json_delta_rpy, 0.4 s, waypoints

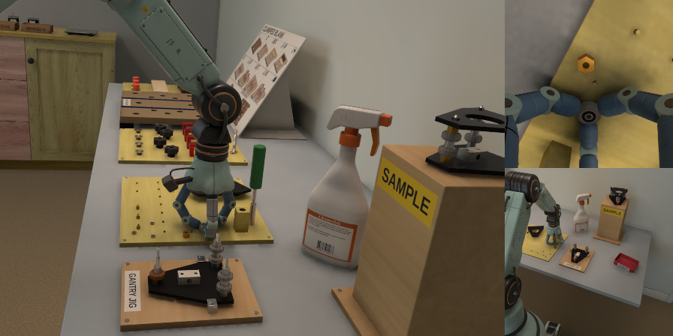R 501 -20 0, -1 0 -100, 17 99 0, 19, tips 0 -17 131, 15 9 132, -15 9 132. Base. Camera 204 -803 440, 41 84 -34, 91 -40 10

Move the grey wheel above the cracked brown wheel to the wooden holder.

{"arm": {"position": {"x": -0.1, "y": -0.1, "z": 0.2}, "grip": 0.15, "thumb": {"thumb_x": 0.0, "thumb_y": -2.1, "thumb_z": 0.1}, "index": {"index_x": 2.1, "index_y": 1.0, "index_z": 0.1}, "middle": {"middle_x": -2.0, "middle_y": 1.0, "middle_z": 0.0}}, "base": {"forward": 0.1, "left": 0.2, "turn_left": 0.0}}
